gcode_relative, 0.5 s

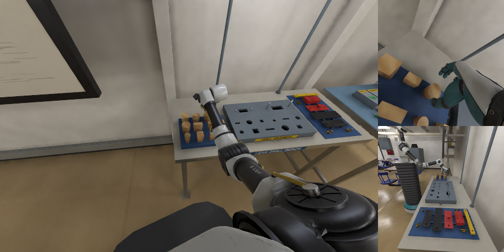R 619 -388 80, 0 0 -100, 96 -29 0, 66, tips 15 6 124, 24 87 125, 6 87 125, -10 40 66, -21 39 60. Base. Head -23 49. Camera 65 -35 672, 61 -25 -75, -39 -92 0

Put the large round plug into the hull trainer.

G91 G1 X-11.4 Y4.2 Z0.2 A0.0 B0.0 C0.0 S48.4
M100 (thumb) 0.4 9.8 -0.5
M100 (index) -0.5 -4.7 0.0
M100 (middle) 0.0 -4.7 -0.5
M100 (little) 0.0 0.5 -1.0
